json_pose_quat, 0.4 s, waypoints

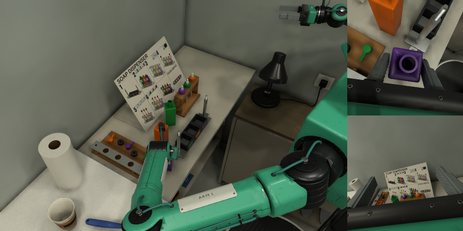R 499 -387 531, 89 46 -7, 43 -87 -22, 110. L 568 222 108, 30 -49 -82, -85 -53 0, 56. Base. Camera 50 748 1136, 46 -50 -74, -73 -68 1
{"right": {"position": [0.499, -0.387, 0.531], "rotation": [0.232, -0.726, -0.094, -0.641], "gripper": 0.110}, "left": {"position": [0.568, 0.222, 0.108], "rotation": [0.148, 0.833, -0.463, 0.265], "gripper": 0.056}, "base": [0.000, 0.000, 0.000]}

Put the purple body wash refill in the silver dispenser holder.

{"left": {"position": [0.568, 0.222, 0.109], "rotation": [0.144, 0.834, -0.462, 0.266], "gripper": 0.040}, "base": [0.000, 0.000, 0.001]}
